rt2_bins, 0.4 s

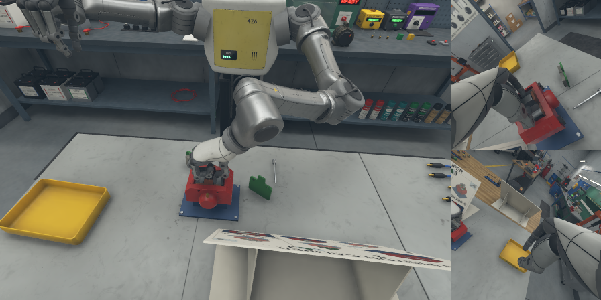R 604 -336 1283, 0 0 -100, 100 0 0, 8, tips 16 33 134, 17 67 135, 7 47 80, -10 44 72. L 684 -24 999, 0 0 -100, -5 100 0, 13, tips 16 -30 122, 18 -71 124, 7 -47 80, -11 -44 71. Camera 1058 64 1463, -71 -9 -69, -14 99 1

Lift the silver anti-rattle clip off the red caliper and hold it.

0 128 128 128 128 128 128 236 128 128 128 128 128 128 128 128 128 128 128 128 128 128 128 128 128 128 249 129 122 128 129 134 128 128 128 128 128 128 128
